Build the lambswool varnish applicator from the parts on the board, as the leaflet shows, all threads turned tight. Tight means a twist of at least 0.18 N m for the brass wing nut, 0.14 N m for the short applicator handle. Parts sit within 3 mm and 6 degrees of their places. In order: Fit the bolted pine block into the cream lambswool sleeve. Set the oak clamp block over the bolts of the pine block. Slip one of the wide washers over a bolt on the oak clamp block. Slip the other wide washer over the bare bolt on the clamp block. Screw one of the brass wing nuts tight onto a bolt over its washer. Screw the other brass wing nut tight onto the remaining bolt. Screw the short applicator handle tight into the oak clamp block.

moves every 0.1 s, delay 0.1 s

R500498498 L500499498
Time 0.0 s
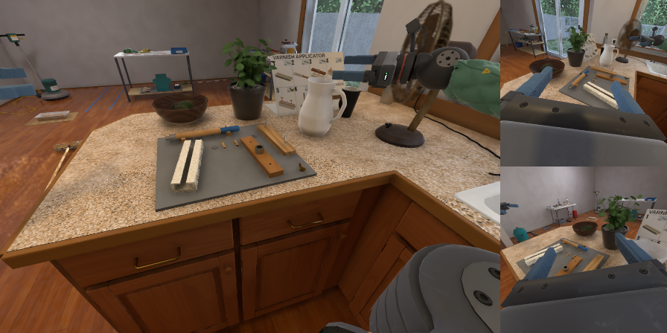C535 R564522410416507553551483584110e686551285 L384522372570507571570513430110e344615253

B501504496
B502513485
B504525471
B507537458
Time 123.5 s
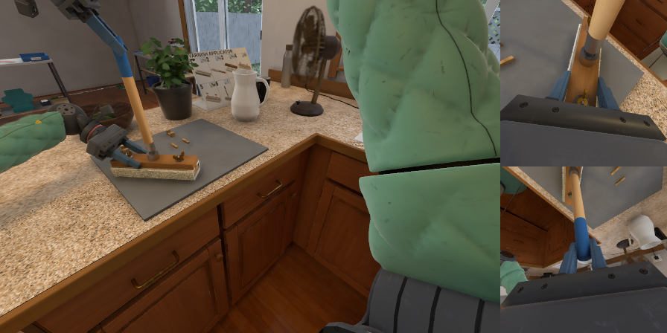C535 R433511385551585516470500595023e531451354 L424584386582557494492500400048e339563269

hold
R501499499
R500499499500500499513
hold
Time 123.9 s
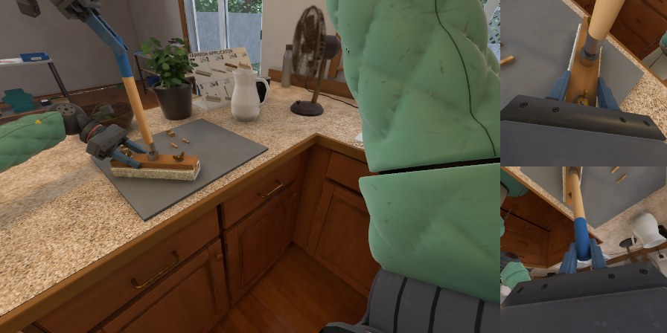C535 R434511385551585516470500595023e531452354 L424584385582557494492500400048e339563270

hold
R502499499
R502500499499497501500
R502503500496481507500
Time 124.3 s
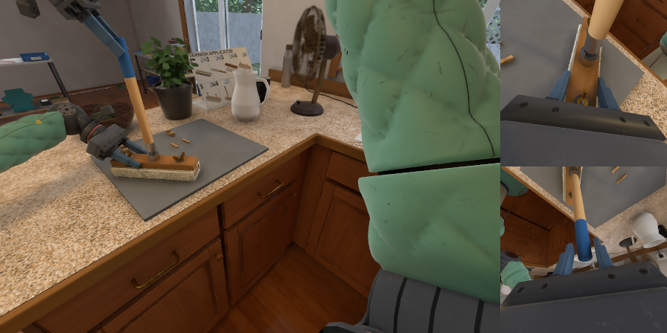C535 R433511385551584516470500595036e531452354 L424584385582558493492500400048e339563270

R501505500493463514500e534516524
R501503500488455517500e541524531
R498501498484452516500
R497501498482451513500e530541538
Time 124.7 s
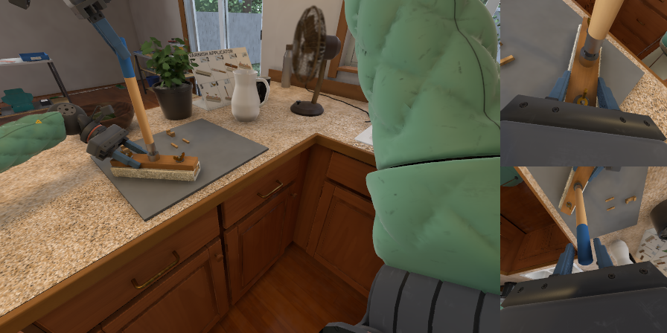C535 R433513385522595524425501566036e550460365 L424584385581558494492500400048e339563270

R497500498481450509500
R498499497482450504500e507541532
R499500497486450501500
R500499497493450500500e492528519
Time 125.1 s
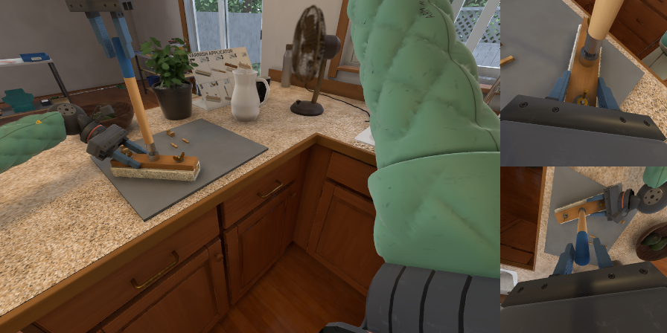C535 R431514384501600505400501497036e557476377 L424584385582557493492500400048e339563269

R500499497497452499464
R500498497499470499500
hold
R500499498
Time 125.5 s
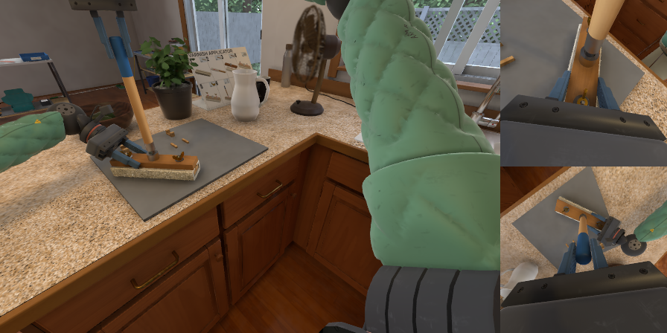C535 R432514384500600500416500446024e556481380 L424584385582557494492500400048e338563269

R500499498500504501500
R500499498500524501500e495494497
R499499498500545500500
R499499498500555500500e494484490
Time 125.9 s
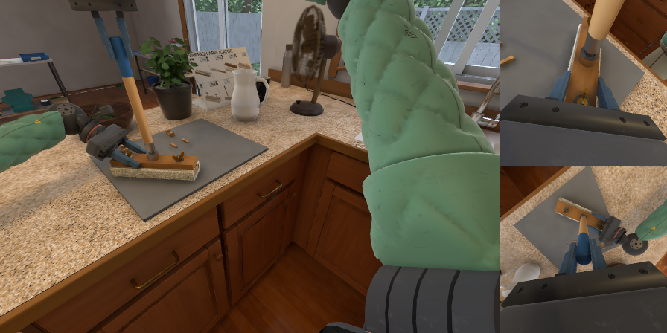C535 R432514384500600500410500457023e557479380 L424584385581558494492500400048e338563269

R499499498500557500500
R500499498500557500500e494482487
R500498498500556500500
R500498498500556499500e491482486
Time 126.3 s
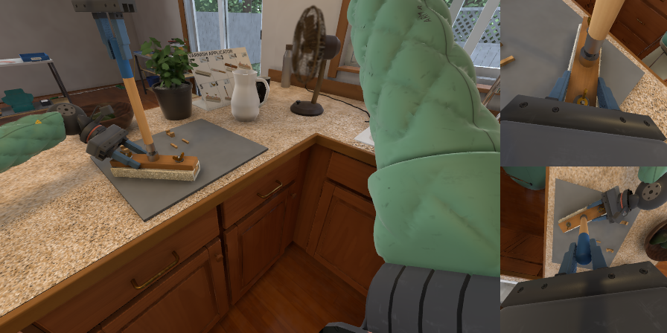C535 R431514384500600500407500538023e558471374 L424584385581558494492500400048e338563269

R500498499500556499500
R500499498500555499500e489481484
R501499498500556499500
R501498497500555499500e486480482
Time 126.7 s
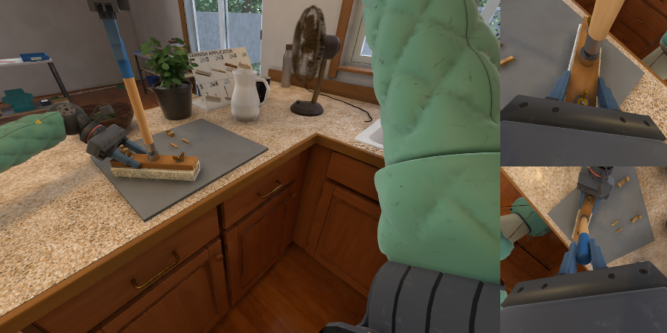C535 R431514384499600500467500594023e558461366 L424584385581558494492500400048e338563269

R500498498499556499500
R500498498499557499500e483479479
R500498498499555500500
R500498497499556500500e481480476
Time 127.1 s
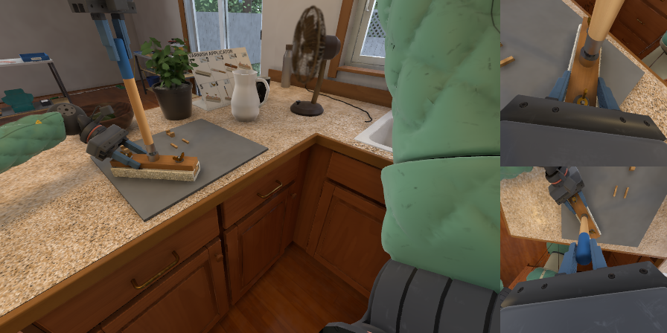C535 R431515384500600500556500583024e555449353 L424584385581558494492500400048e339564269

R500499497499556500500
R499498497500557500500e477481473
R499498498500556500500
R499499498500555501500e474482471
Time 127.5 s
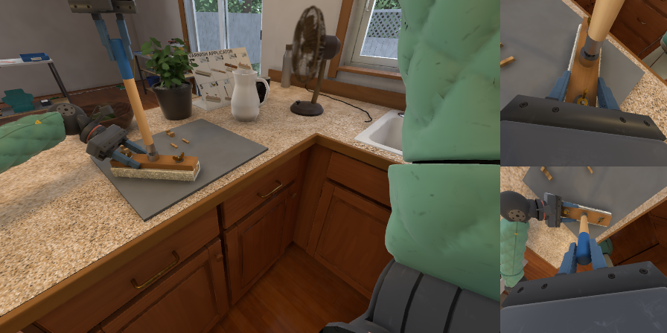C535 R431514384500600500599500514024e550438339 L424584386582557494492501400048e338564269

R500499499500554501500e477488479
R500499498500553500500e483497494
R500499499500552500500e488503504
R501499499500535500500e490505508
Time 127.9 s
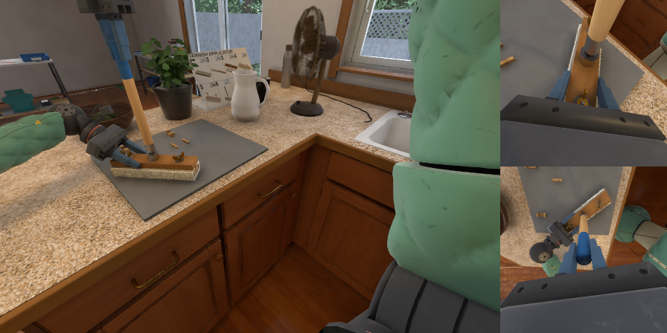C535 R431514384499600500584500445023e546434332 L424584386582557494492501400048e339564270

R501499499500514500500
hold
hold
R500499498500500499510
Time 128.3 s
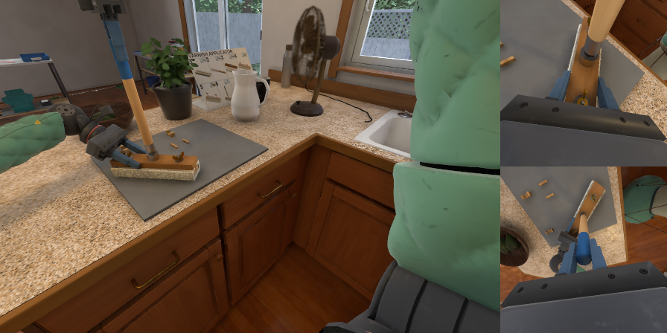C535 R431515384499600500562501422023e547434332 L424584386582557494492501400048e339564270

R501499498500500499509
hold
R501499499500499500500
R501499499500498500500
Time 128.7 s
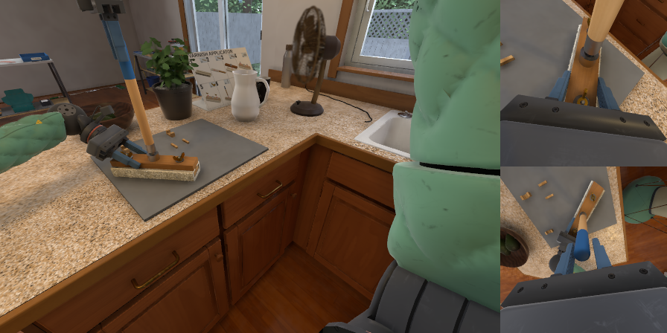C535 R431515384500600500562500422032e546434332 L424584386582557493492500400048e339563270

R501498499500480500500
R501498499500457500500
R502499500500445500500
R502500501500442500500e506530542
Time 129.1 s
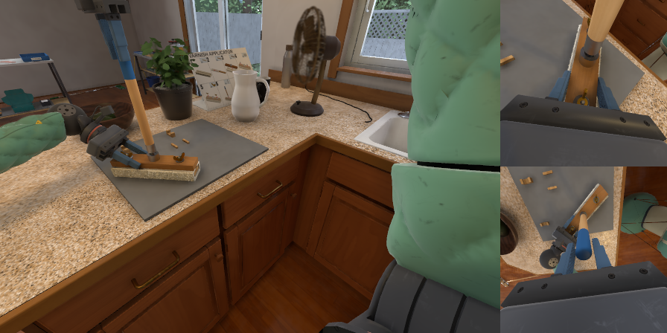C535 R431514384500600500583500444032e549437338 L424584386582557494493500400048e339564270

R501499499499443500500
R500498498500442500500e501530537
R500498498500443501500
R500499498500442501500e498529532
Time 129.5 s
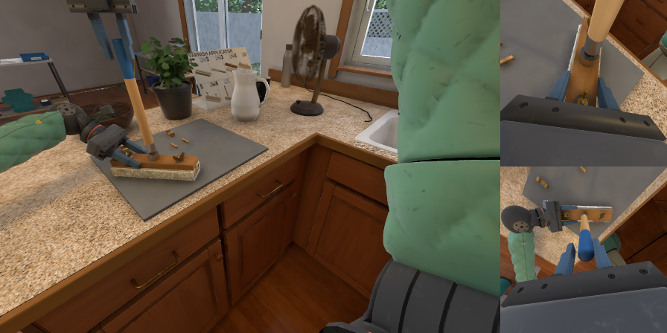C535 R431514384500600500596500527033e555448353 L424584386582557493492500400048e339563269

R500499499500443500500
R500499498500443500500e494528528
R500499498499442500500
R500499497499443500500e493528525
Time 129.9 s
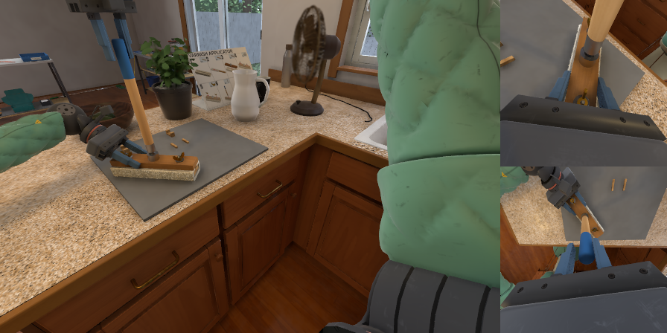C535 R431515384500600500531500595033e557462367 L424584385582558494492500400048e339563269

R500499498500443500500
R500498498500443500500e492526521
R501499498500442500500
R501499498500442500500e491525519
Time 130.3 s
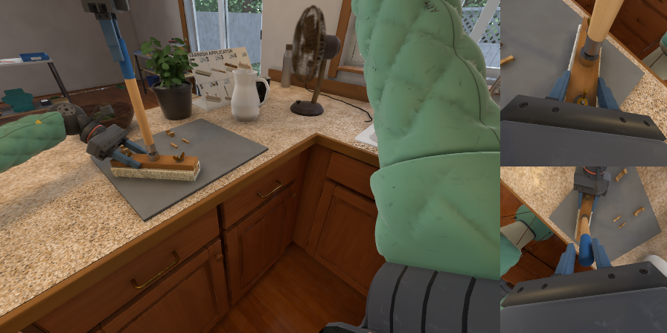C535 R431515383501600500458500591032e557469372 L424584385582558494492500400048e339563269

R501499498500443500500
R500498498500441500500e490524516
R501499498500442500500
R501499498500442500500e489523514
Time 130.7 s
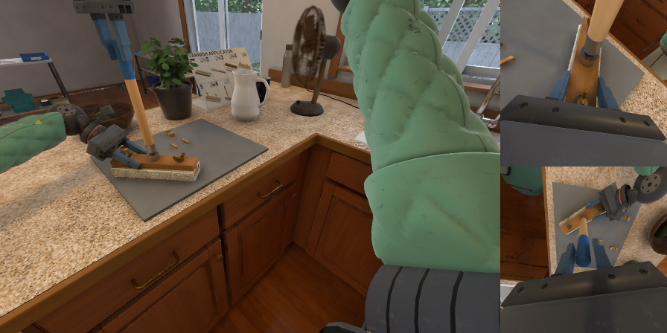C535 R431515383500600501404500527032e557478379 L424584385582558494492500400048e339563269

R501499499500443500500
R500498499500443500467e488522513
R500499499500462500500
R499499498500484500500
